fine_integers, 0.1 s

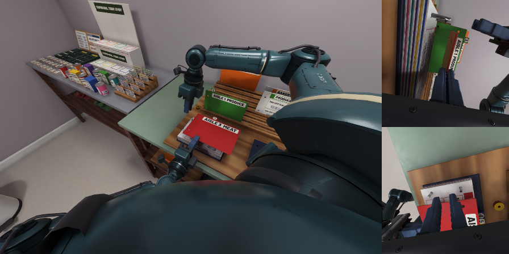R 451 -285 143, 2 17 -99, 40 -90 -15, 16. L 332 -243 86, 43 -90 0, 0 0 100, 2. Base. Head -35 49. Camera 93 -45 515, 54 -38 -75, -58 -81 0
45102,-28510,14346,-29146,-6107,-823,1552,33161,-24314,8583,15400,3491,3477,152,0,0,0,-6188,8516

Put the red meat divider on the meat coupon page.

44503,-29680,14847,-29204,-6129,-913,1552,33696,-24081,8482,15385,3495,3474,0,1,5,0,-6181,8514
